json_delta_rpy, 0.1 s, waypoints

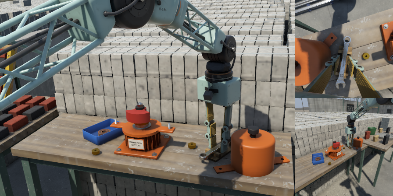R 1027 -342 841, 0 0 -100, 43 90 0, 36. Camera -12 -505 1402, 87 35 -34, 35 -93 -7

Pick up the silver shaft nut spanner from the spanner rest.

{"arm": {"position": {"x": -0.4, "y": -1.0, "z": 0.6}, "rotation": {"roll": 0.1, "pitch": -0.1, "yaw": 0.5}, "grip": 0.00}}
